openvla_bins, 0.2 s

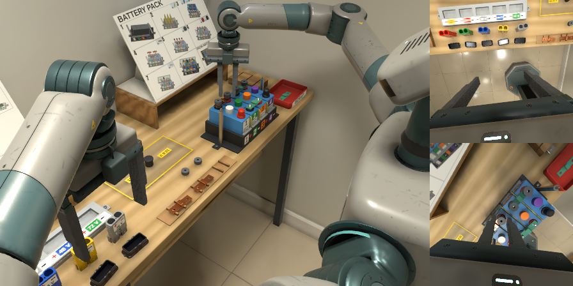R 41 -169 1296, 0 79 62, 100 5 -6, 31. L -171 135 655, 0 79 62, 52 -53 67, 128. Base. Camera 803, 0 -79 -62

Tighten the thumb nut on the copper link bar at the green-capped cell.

128 128 128 128 65 79 63 128 128 128 128 128 128 255 128 128 128
